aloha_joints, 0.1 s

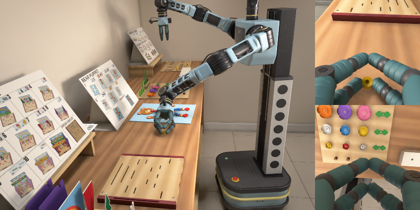R joints 117 34 -97 67 -71 107 -50, 540 -226 1125, -3 0 -100, -9 -100 0, 0, tips 19 -5 130, 19 8 130, -19 7 130, -19 -7 130. L joints 75 33 -113 59 -143 91 38, 572 468 816, 11 89 -43, 99 -12 0, 0, tips 19 7 130, 19 -6 131, -19 -13 131, -19 14 131. Torso joints 660. Base. Camera 549 1512 1343, 4 -93 -37, -100 -1 -7
[1.317, 0.575, -1.973, 1.035, -2.488, 1.596, 0.666, 0.00, 0.019, 0.007, 0.130, 0.019, -0.006, 0.131, -0.019, -0.013, 0.131, -0.019, 0.014, 0.131, 2.043, 0.596, -1.696, 1.173, -1.242, 1.873, -0.879, 0.00, 0.019, -0.005, 0.130, 0.019, 0.008, 0.130, -0.019, 0.007, 0.130, -0.019, -0.007, 0.130, 0.660, 0.000, 0.000, 0.000]

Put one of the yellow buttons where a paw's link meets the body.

[1.321, 0.582, -1.969, 1.043, -2.483, 1.595, 0.662, 0.00, 0.019, 0.005, 0.129, 0.019, -0.002, 0.129, -0.019, -0.008, 0.129, -0.019, 0.009, 0.129, 2.043, 0.596, -1.696, 1.173, -1.243, 1.873, -0.879, 0.00, 0.019, -0.003, 0.130, 0.019, 0.005, 0.129, -0.019, 0.003, 0.129, -0.019, -0.003, 0.129, 0.660, 0.000, 0.000, 0.000]
